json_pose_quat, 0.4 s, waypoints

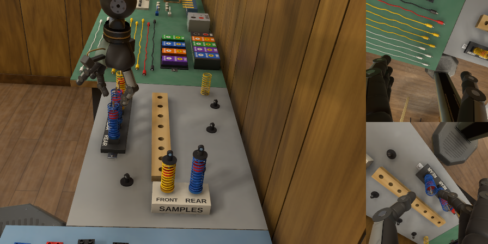R 404 -196 984, -5 5 -100, -65 76 7, 42, tips 0 -31 145, 23 95 135, 0 29 147, -23 95 135. L 445 276 1079, 0 0 -100, 0 -100 0, 126, tips 0 76 145, 23 -74 147, 0 -74 147, -23 -74 147. Base. Camera 312 -1001 1451, 27 79 -55, 96 -27 8
{"right": {"position": [0.404, -0.196, 0.984], "rotation": [0.013, 0.348, -0.937, -0.031], "gripper": 0.042, "thumb": [0.000, -0.031, 0.145], "index": [0.023, 0.095, 0.135], "middle": [0.000, 0.029, 0.147], "ring": [-0.023, 0.095, 0.135]}, "left": {"position": [0.445, 0.276, 1.079], "rotation": [0.001, 1.000, 0.001, -0.002], "gripper": 0.126, "thumb": [0.000, 0.076, 0.145], "index": [0.023, -0.074, 0.147], "middle": [0.000, -0.074, 0.147], "ring": [-0.023, -0.074, 0.147]}, "base": [0.000, 0.000, 0.000]}

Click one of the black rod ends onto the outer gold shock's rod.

{"right": {"position": [0.411, -0.292, 0.953], "rotation": [0.017, 0.470, -0.882, -0.030], "gripper": 0.044, "thumb": [0.000, -0.032, 0.145], "index": [0.023, 0.103, 0.129], "middle": [0.000, 0.030, 0.147], "ring": [-0.023, 0.102, 0.129]}, "left": {"position": [0.445, 0.275, 1.080], "rotation": [0.001, 1.000, 0.001, -0.001]}}
